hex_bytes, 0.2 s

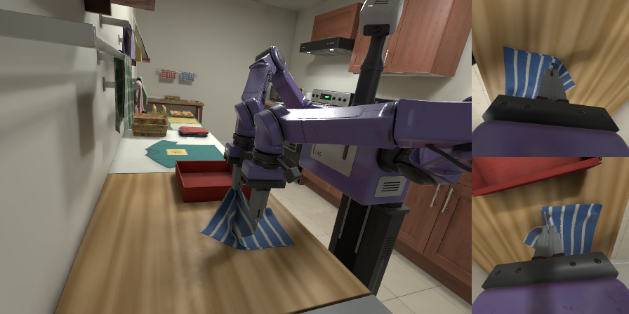R 35 294 667, -5 100 -1, 95 5 31, 3. L 80 292 516, -6 100 -1, -95 -6 -31, 3. Base. Camera 393, 3 30 95, 99 -11 0

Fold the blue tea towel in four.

800800800800800800F36800800800800800800F23800800800
